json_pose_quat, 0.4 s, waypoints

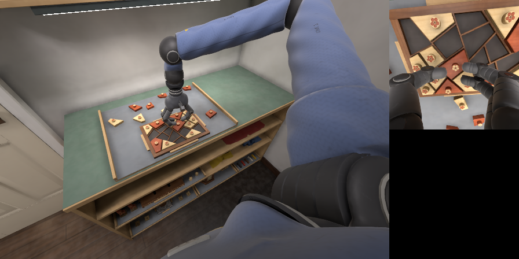R 669 -269 884, 1 1 -100, 15 99 1, 29, tips 0 -26 158, 15 25 160, -15 25 160. Base. Camera 125 -47 1435, 59 -35 -73, -51 -86 0
{"arm": {"position": [0.669, -0.269, 0.884], "rotation": [0.007, 0.075, 0.997, 0.005], "gripper": 0.029, "thumb": [0.000, -0.026, 0.158], "index": [0.015, 0.025, 0.160], "middle": [-0.015, 0.025, 0.160]}, "base": [0.000, 0.000, 0.000]}

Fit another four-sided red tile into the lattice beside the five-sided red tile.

{"arm": {"position": [0.792, -0.356, 0.891], "rotation": [0.004, 0.048, 0.999, 0.001], "index": [0.015, 0.026, 0.160]}}
